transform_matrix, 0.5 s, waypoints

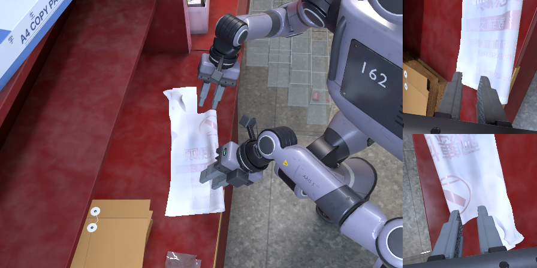R 280 -401 75, 35 -5 -93, 73 -61 31, 24. L 424 -203 78, 45 -50 -74, -55 51 -67, 24. Camera 757 307 968, -34 -54 -77, -80 60 -7
right matrix: 0.588 0.729 0.352 0.280 0.790 -0.611 -0.054 -0.401 0.176 0.309 -0.935 0.075; gripper: 0.024
left matrix: -0.709 -0.547 0.445 0.424 -0.703 0.507 -0.498 -0.203 0.047 -0.667 -0.744 0.078; gripper: 0.024

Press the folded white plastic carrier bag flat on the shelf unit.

right matrix: 0.591 0.703 0.395 0.292 0.784 -0.615 -0.078 -0.438 0.188 0.356 -0.915 0.074
left matrix: -0.730 -0.534 0.425 0.430 -0.679 0.504 -0.533 -0.215 0.070 -0.678 -0.731 0.071
